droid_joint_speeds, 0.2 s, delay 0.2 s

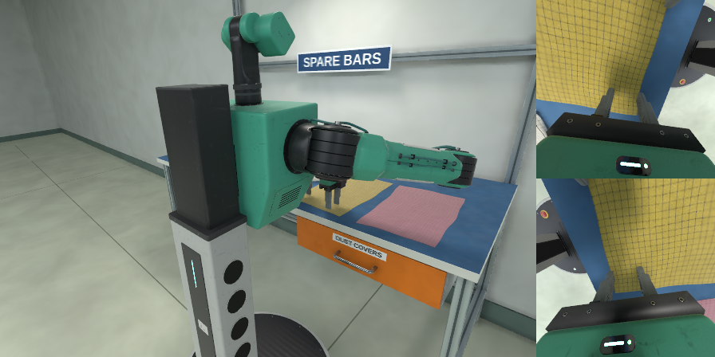R joints 74 29 -91 124 73 -91 9, 402 -57 826, 0 0 -100, 100 -6 0, 42. L joints 72 33 -89 125 73 -92 -2, 412 84 827, -1 0 -100, -100 5 1, 42. Torso joints 580. Base. Camera -492 -593 1332, 67 65 -36, 69 -73 -5

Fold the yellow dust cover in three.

[-0.05, 0.00, -0.04, -0.01, -0.07, 0.03, 0.00, 0.62, -0.04, -0.01, -0.04, -0.02, -0.09, 0.03, -0.02, 0.62, 0.000, 0.000, 0.000, 0.00]
